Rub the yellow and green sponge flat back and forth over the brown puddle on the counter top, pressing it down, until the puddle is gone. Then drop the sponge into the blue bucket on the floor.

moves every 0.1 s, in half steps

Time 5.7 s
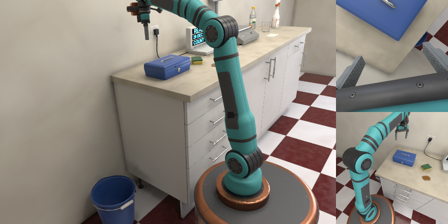C526 R465572643500600500508500400110

R502498498
R516500503500506500500
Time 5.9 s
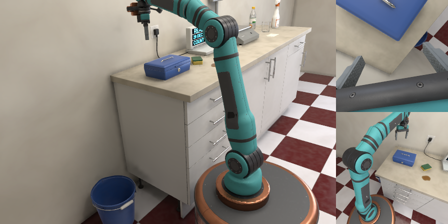C526 R465572643500600500508500400110

R537508514500518500500
R567518531500534500500
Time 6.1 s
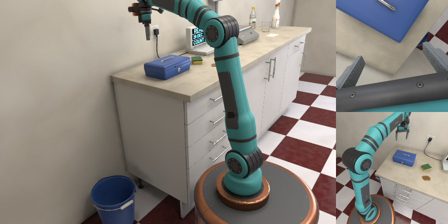C526 R468573645500600500503500400110

R594526544500552500500
R612534553500564500500
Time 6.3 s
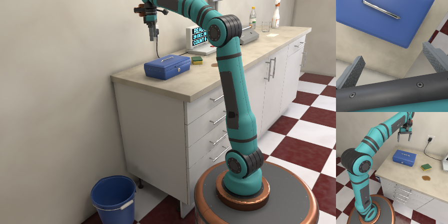C526 R474574648500600500492500400110

R618534555500570500500
R616534553502574500500
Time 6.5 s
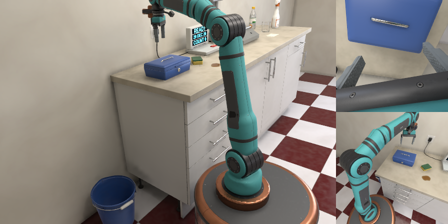C526 R486578654500600499467499406110

R612532551502574500500
R610532551502574500500
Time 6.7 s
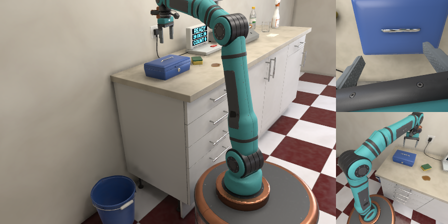C526 R495581658499600500448499415110

R608532551500574498500
R608534551500574498500
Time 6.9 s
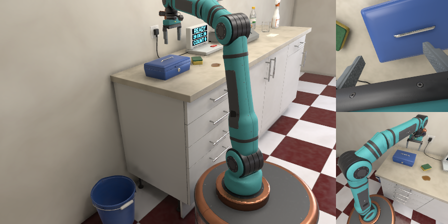C526 R504584663499600499431499428110

R608532551500574498500
R612534551502574498500
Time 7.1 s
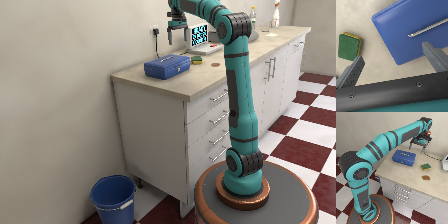C526 R513587667500600499417499445110

R616534553502574500500
R614534553502570500500
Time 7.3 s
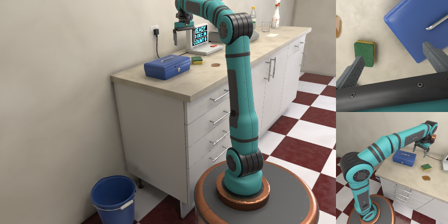C526 R522590672499600500407499464110

R608532551500564500500
R590526542500550498500
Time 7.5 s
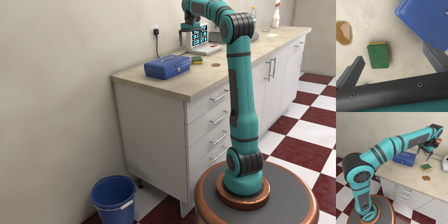C526 R531593676499600500402499482110

R569520533500536498500
R545512518502522498500
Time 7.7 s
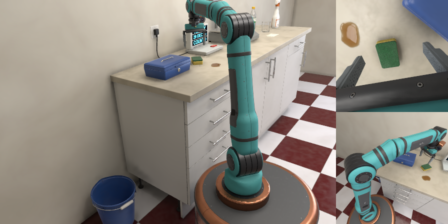C526 R536595679500600500400500492110

R524504509
hold
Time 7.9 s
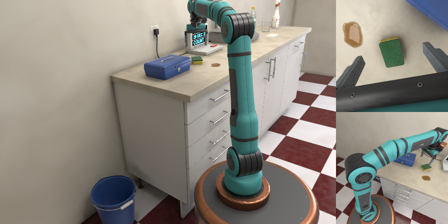C526 R538596680500600500400500495110

hold
hold
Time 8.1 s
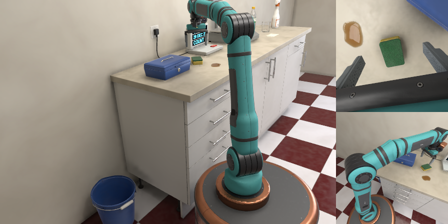C526 R538596680500600500400500495110

hold
hold
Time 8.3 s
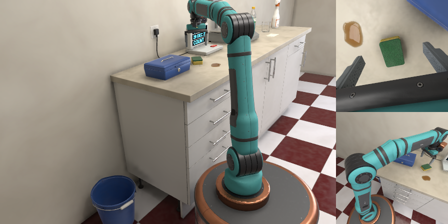C526 R538596680500600500400500495110

R504496496
R504494496
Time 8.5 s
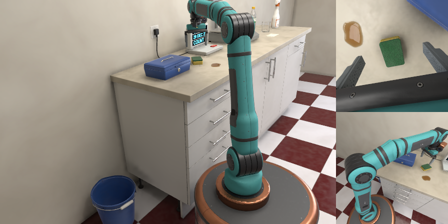C526 R538596680500600500400500495110

hold
hold
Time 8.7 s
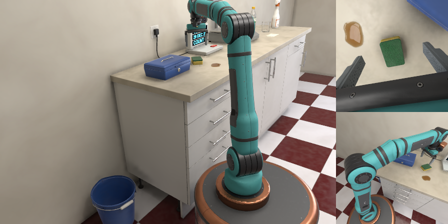C526 R539595680500600500400500495110

hold
R505510514
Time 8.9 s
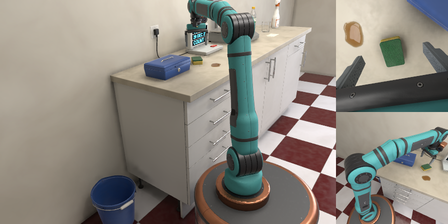C526 R539595680500600500400500495110

R505526530
R508552550
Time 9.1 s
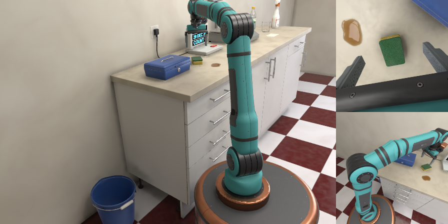C526 R539598683500600500400500495110

R508572558
R508588554
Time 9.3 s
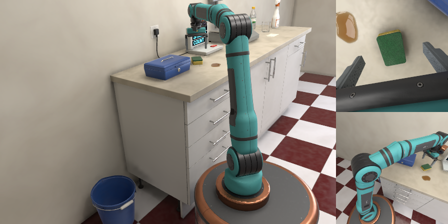C526 R539604688500600500400500495110

R508596544500498500500
R505590526
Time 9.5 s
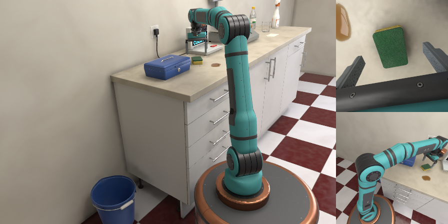C526 R540610691500600500400500494110

R505578512
R502558504
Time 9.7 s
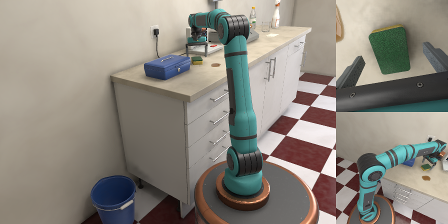C526 R540619692500600500400500494110

R502542500
R502524500
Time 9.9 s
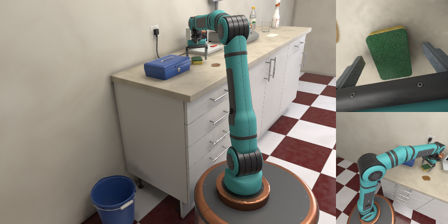C526 R540623693500600500400500494110

R502510498
hold
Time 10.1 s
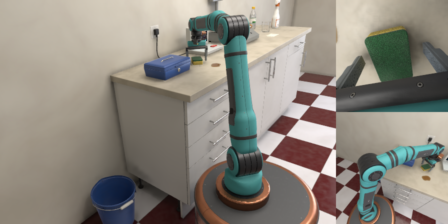C526 R540624693500600500400500494110

hold
R502498498
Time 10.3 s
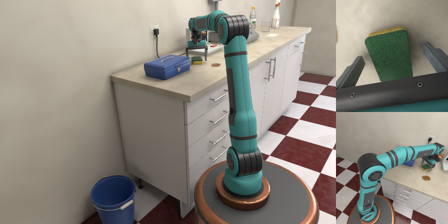C526 R540624693500600500400500494110

hold
R502498498500500500460
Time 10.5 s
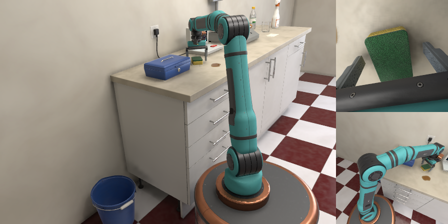C526 R540624693500600500400500494110

R502498498500500500460
R502498498500500500460
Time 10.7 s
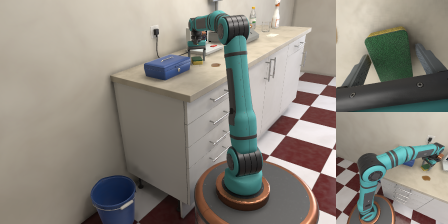C526 R540624692500600500400500494074

R502496498500500500460
R502496498500500500473
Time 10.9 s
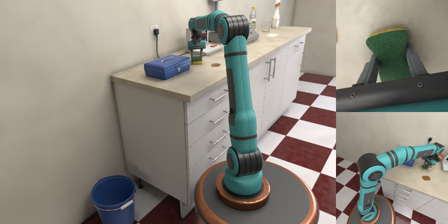C526 R540624692500600500400500494042

hold
hold
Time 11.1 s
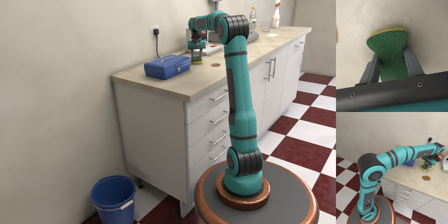C526 R540624692500600500400500494041

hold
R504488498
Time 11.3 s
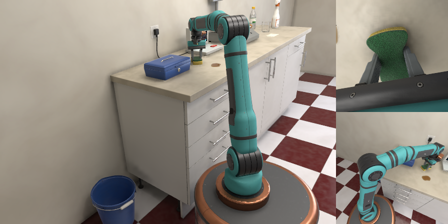C526 R540624692501600500400500494041

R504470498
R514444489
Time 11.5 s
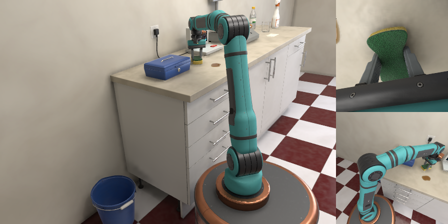C526 R540621692501600500400501494041

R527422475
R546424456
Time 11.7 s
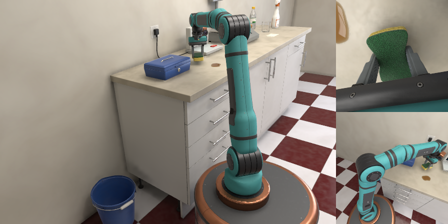C526 R541617691501600500400500494048

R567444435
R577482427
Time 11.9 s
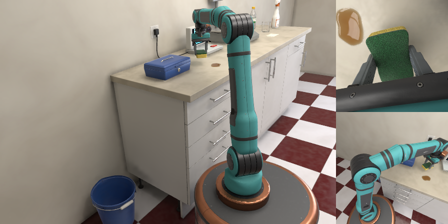C526 R548611685500600500400500494060

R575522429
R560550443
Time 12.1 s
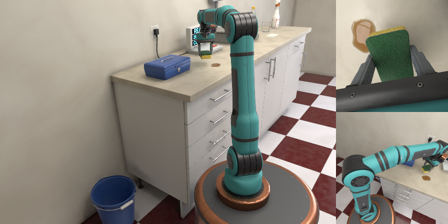C526 R554613679500600500400500494063

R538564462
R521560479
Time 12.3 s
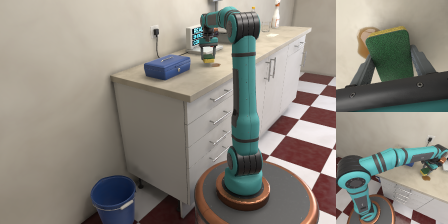C526 R557619676500600500400500494064

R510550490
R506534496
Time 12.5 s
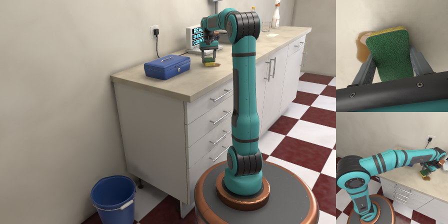C526 R557623676500600500400500494050

hold
hold
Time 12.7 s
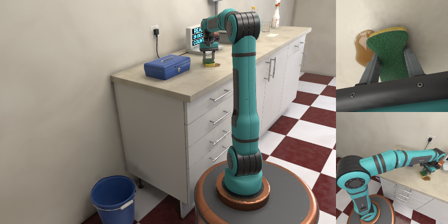C526 R558624676500600500400500494042

hold
R504502498
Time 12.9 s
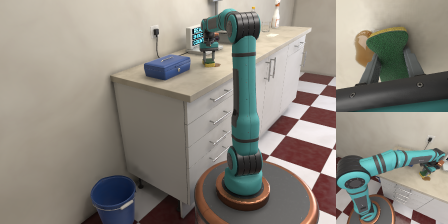C526 R558624676500600500400500494041

R516502499
R532502501
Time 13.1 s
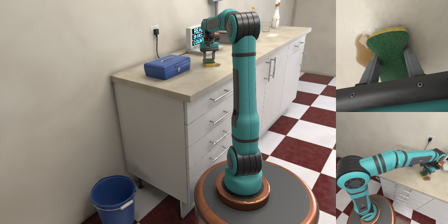C526 R558624676500600500400500494041

R554500502
R570500503
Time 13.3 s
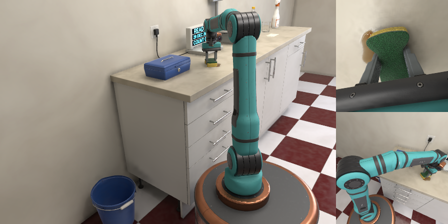C526 R563624676500600500400500494041

R582502503
R584502502
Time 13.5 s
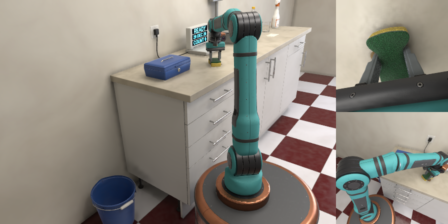C526 R569625676500600500400500494041

R574502503
R558502502
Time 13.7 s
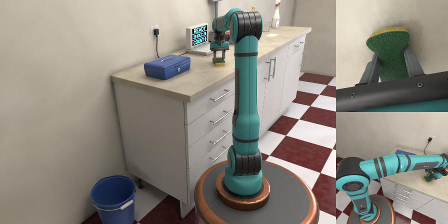C526 R575625677500600500400500494041

R526502499
R492502494
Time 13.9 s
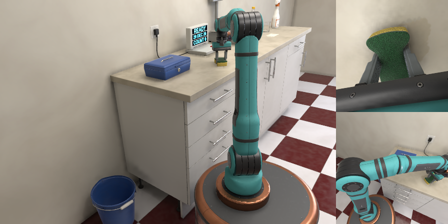C526 R577625677500600500400500494041

R458502490
R435502485500500500500
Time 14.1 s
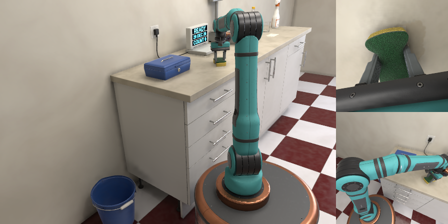C526 R574625676500600500400500494041

R421502483
R419500483
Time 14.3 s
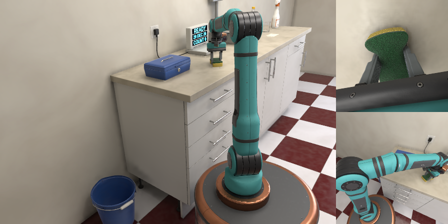C526 R569625675501600500400501494041

R427500485
R445502486
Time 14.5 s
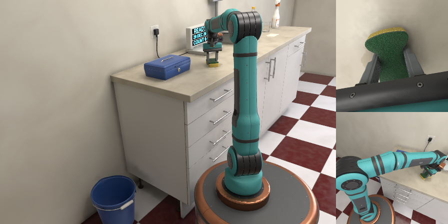C526 R563625674501600500400501494041

R478502491
R512502493
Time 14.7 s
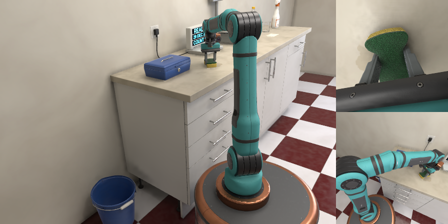C526 R560625673501600500400501494041

R544502494
R568502491
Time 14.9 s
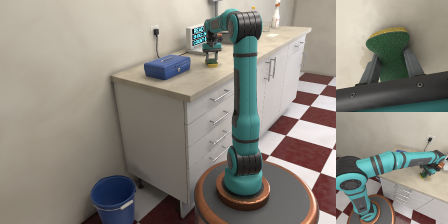C526 R563625673500600500400500494041

R582502491
R586502492
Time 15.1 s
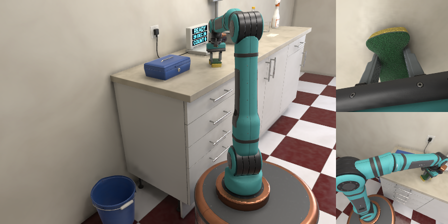C526 R568625672500600500400500494041

R576502493
R558502496
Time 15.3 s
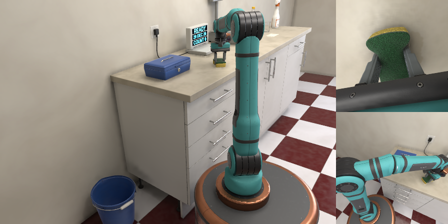C526 R576625672499600500400499494041

R526502495
R492502496
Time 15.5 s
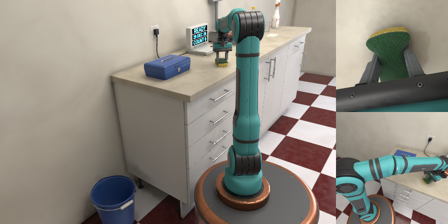C526 R578625672499600500400499494041

R460502496
R436502495
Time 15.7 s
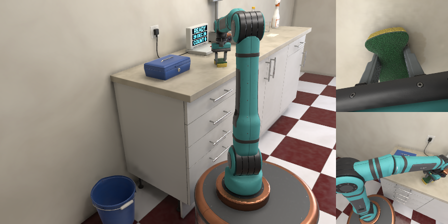C526 R576625671500600500400500494041

R420502493
R416502494
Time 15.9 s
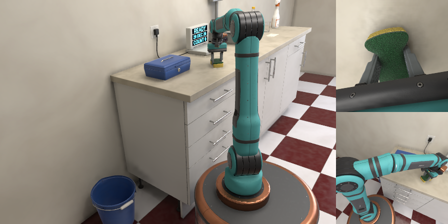C526 R568625671501600500400501494041

R426502493
R442502494
